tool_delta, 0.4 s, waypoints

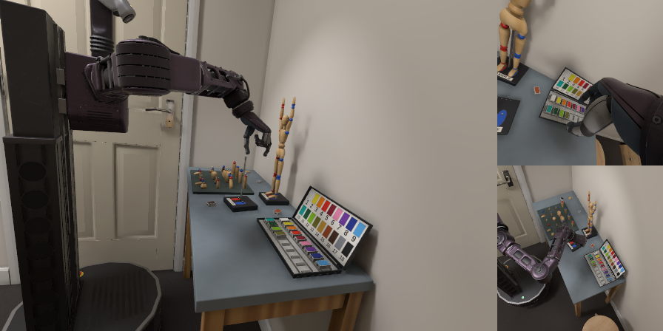R 38 111 676, 1 100 0, 100 -1 -3, 25, tips 12 13 104, 13 65 105, 6 37 62, -8 34 56, -18 33 50. Base. Camera 345, 3 22 97, 99 -12 0

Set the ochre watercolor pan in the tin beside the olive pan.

R500500500501500498499t500500500i500500500m500500500r500500500l500500500 B534568634
